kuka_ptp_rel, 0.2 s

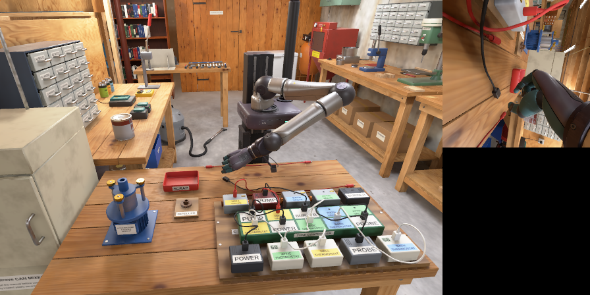R joints -43 86 -59 121 -152 -17 -158, 312 -242 61, -62 -45 -64, 59 -81 0, 14, tips 15 27 124, 15 67 125, 6 43 74, -10 40 66, -22 39 59. Torso joints 774. Base. Camera 1284 -422 670, -88 14 -45, 16 99 -1

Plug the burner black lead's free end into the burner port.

PTP_REL {A1 0.09, A2 0.05, A3 0.04, A4 -0.06, A5 -0.02, A6 0.05, A7 0.03}
GRIP(13.7)
